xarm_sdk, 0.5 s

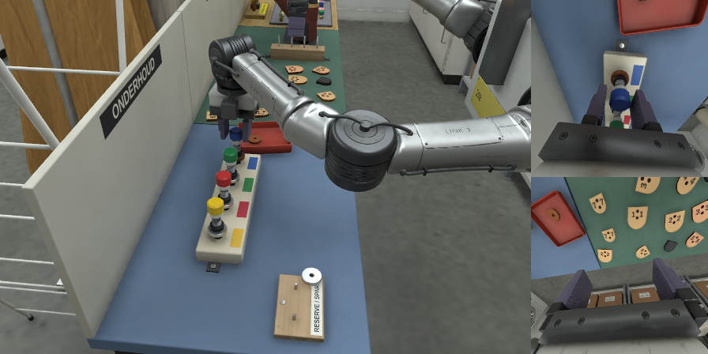R 529 -227 242, 0 0 -100, 0 -100 0, 94. L 640 103 111, 0 0 -100, -99 10 0, 39. Camera 497 900 608, 8 -79 -61, -99 -10 1
right.set_servo_cartesian([528.6, -227.4, 241.8, 180.0, 0.0, 0.0])
right.set_gripper_position(850)
left.set_servo_cartesian([640.3, 103.3, 111.4, 179.9, -0.1, -95.8])
left.set_gripper_position(349)

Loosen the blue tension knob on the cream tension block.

right.set_servo_cartesian([528.4, -227.6, 242.1, 180.0, 0.0, 0.0])
left.set_servo_cartesian([640.2, 103.0, 111.8, 179.9, -0.1, -158.5])
